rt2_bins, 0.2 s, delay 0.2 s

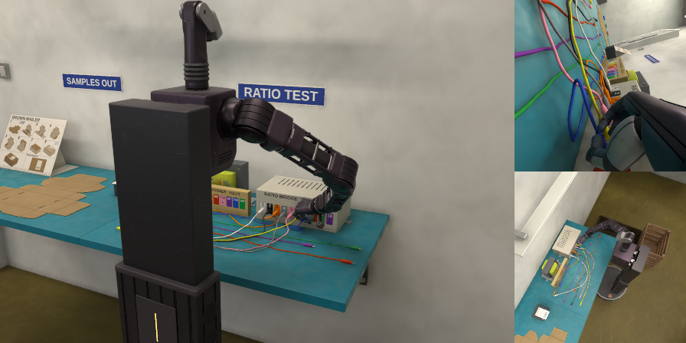R 536 -110 41, 53 23 -82, -6 97 23, 0, tips 16 29 90, 16 47 92, 5 36 62, -8 34 55, -18 32 50. Base. Camera -935 -718 724, 84 46 -30, 48 -88 0

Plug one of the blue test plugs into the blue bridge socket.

0 131 128 128 128 128 128 255 130 142 119 131 118 119 128 128 126 128 128 126 128 128 126 128 128 128
